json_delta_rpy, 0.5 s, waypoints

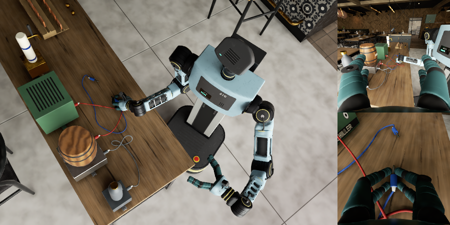R 307 -464 27, -7 -77 -63, -100 9 0, 4, tips 19 -11 129, 19 9 128, -19 14 130, -19 -15 130. L 472 142 406, -15 -99 -7, -99 15 -2, 112, tips 19 66 131, 19 -66 131, -19 -66 131, -19 66 131. Base. Camera 879 77 1683, -38 -14 -91, -57 81 12

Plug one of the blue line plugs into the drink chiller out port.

{"right": {"position": {"x": 0.4, "y": -19.2, "z": 7.2}, "grip": 0.00, "thumb": {"thumb_x": 0.0, "thumb_y": 0.7, "thumb_z": -0.1}, "index": {"index_x": 0.0, "index_y": -0.7, "index_z": -0.2}, "middle": {"middle_x": 0.0, "middle_y": -6.2, "middle_z": -1.9}, "ring": {"ring_x": 0.0, "ring_y": 6.4, "ring_z": -1.9}}, "left": {"position": {"x": 0.2, "y": 0.0, "z": -0.1}, "rotation": {"roll": -0.1, "pitch": 0.0, "yaw": 0.0}}}
